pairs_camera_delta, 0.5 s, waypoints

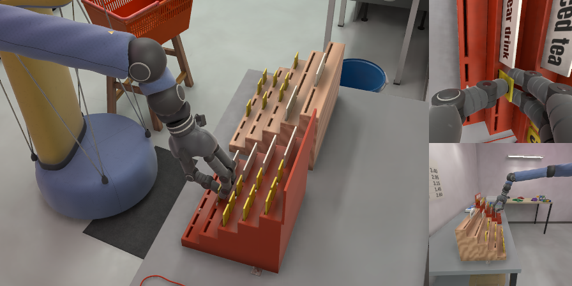R 4 101 1278, 40 74 54, 85 -8 -52, 0, tips 0 -1 172, 15 19 180, -15 19 180. Base. Camera 1054, -4 -72 -69

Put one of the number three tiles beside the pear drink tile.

position x=+0 y=+4 z=+4 thumb thumb_x=+0 thumb_y=-1 thumb_z=+0 index index_x=+0 index_y=-2 index_z=-1 middle middle_x=+0 middle_y=-2 middle_z=-1 | base forward=+0 left=+0 turn_left=+0.0
